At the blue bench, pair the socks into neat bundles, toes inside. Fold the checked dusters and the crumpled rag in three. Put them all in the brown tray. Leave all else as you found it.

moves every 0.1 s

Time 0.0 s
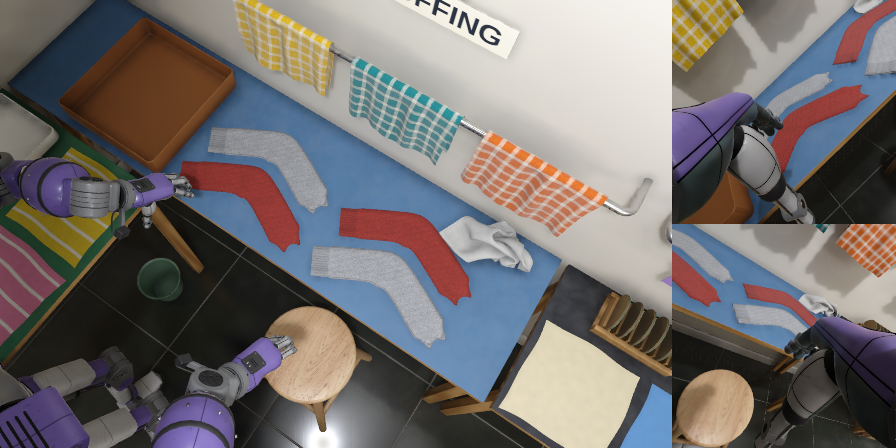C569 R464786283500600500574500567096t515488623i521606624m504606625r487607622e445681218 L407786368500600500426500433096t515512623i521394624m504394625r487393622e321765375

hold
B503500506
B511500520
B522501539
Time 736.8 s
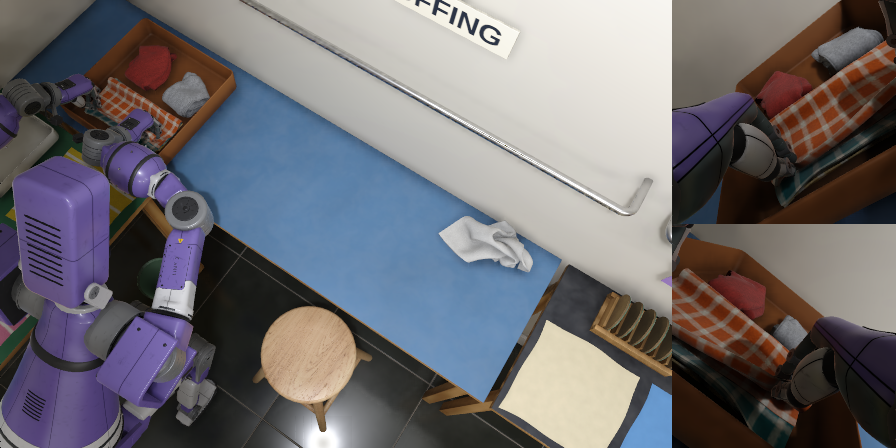C569 R374827440510597521543477587000t515539625i522550626m506549626r488547622e419786363 L334826462507599511442513419000t513461625i521450626m507449626r487454622e266788383

R498502498498504500500 L498503498495503503500
R498502498498503500500 L499502499496502502500
hold
L500500500499501501500
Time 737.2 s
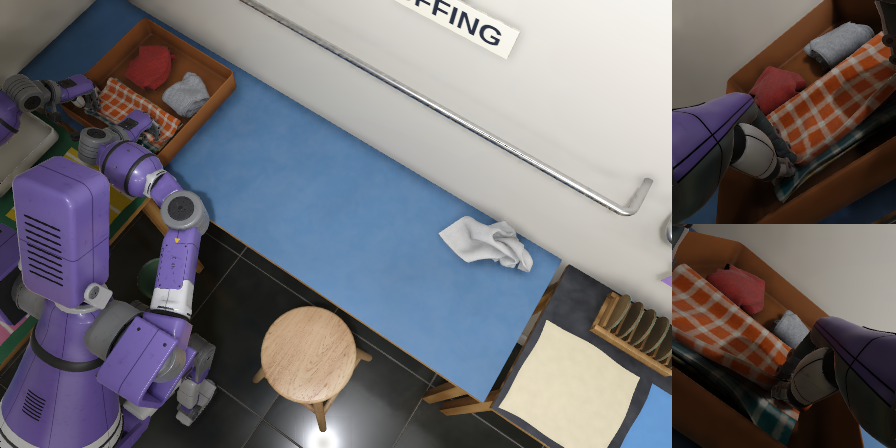C569 R373827440511598518546479586000t515539625i522550626m506549626r488547622e417786363 L334827461504600506440507421000t513461625i521450626m507449626r487454622e268788384

hold
hold
R500499500499500501500 Lt507459478r500499500
R500499500498500502500t503526487i498486493m499495495r499505500 L501500501t505471486i498513494m498506496r500494500
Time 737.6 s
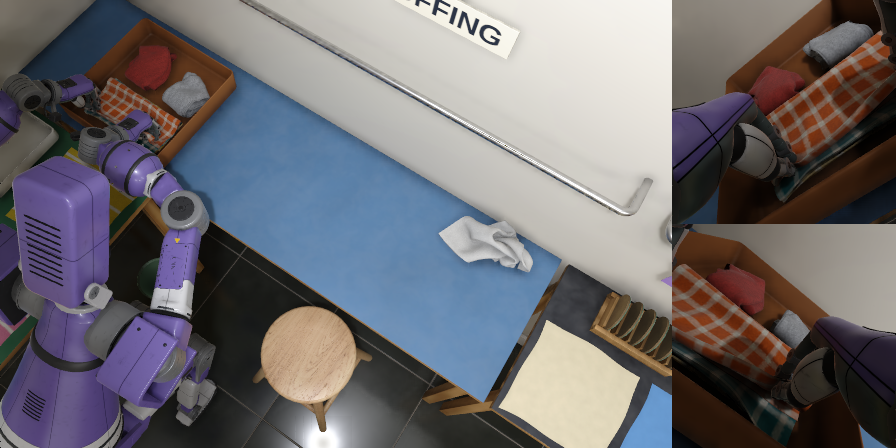C569 R373827440510598518546480586000t515539625i522550626m506549626r488547622e417786363 L334827461504600506439507421000t513461625i521450626m507449626r487453622e268788384

R500499499497500502500t501504497i499506500m499510499r499513500 L501499501499499500500t503495496i500495499m498493499r500487500
R500500499496500502500t499487499i498517500m498517500r499521500 L501499502498499501500t502513499i501483500m498487499r500480500
R499500499495499503500t499482500i495518500m499513499r500517500 L501499502t503516500i502482501m498482500r500486500
R499499499495499503500t500481501i497516499m499514500r501511500 L502500502499500501500t501518501i501483500r501491500
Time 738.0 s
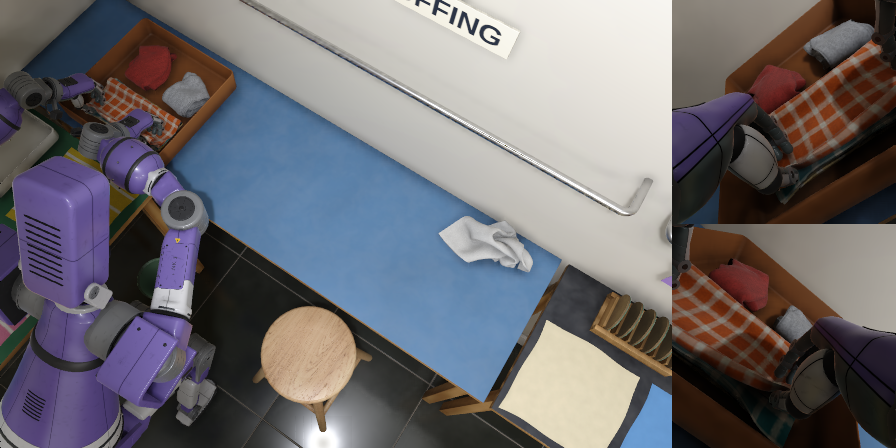C569 R373827439507599512547486587017t515532623i522563625m504563625r487566622e417786363 L334827462503600504440505420017t515469624i521436626m505437625r487435622e269789386

R499499499496500503500t500492501i499507500m500507500 L501500502t500507500i500494499m499493500r500495500
R499499499496500502500t500499501i500502500m500504501 L501500502499499501500i500499499m500499500r500496500
R499500499496500502500 L501499501499499501500t500499500i500501500
R500500499496499502500t500501500e500495500 L501499501
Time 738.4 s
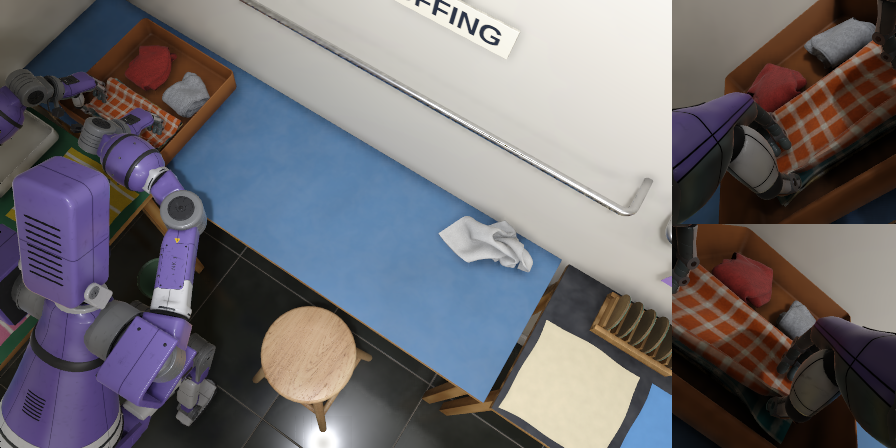C569 R372827438503600506547494588031t515524625i521570625m504570625r488570622e416786363 L335827463502600503441503420031t515476624i521430625m504431625r487430622e270789387

R500500499497499502500 L501500501499500500500
R500499500498500501500
Re498496500 L500500501499500501500
hold
